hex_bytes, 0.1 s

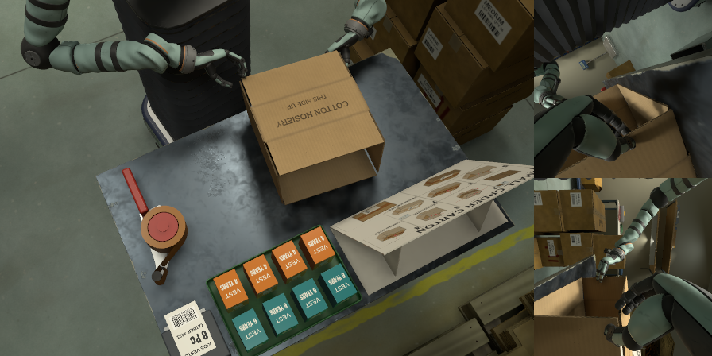R -56 1118 712, 62 67 -41, 74 -31 60, 24, tips 14 23 103, 18 58 105, 4 61 104. L 222 1216 787, 10 38 -92, 99 -12 6, 0, tips 12 -36 103, 15 -47 104, 1 -45 106. Base. Camera 2092, 2 93 37, 100 -2 0

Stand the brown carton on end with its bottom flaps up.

8877F486B7F47707A1CD97D569587D80D8DA8427FF86F82A800800800800800800FFF800800800800800800800800800800800800
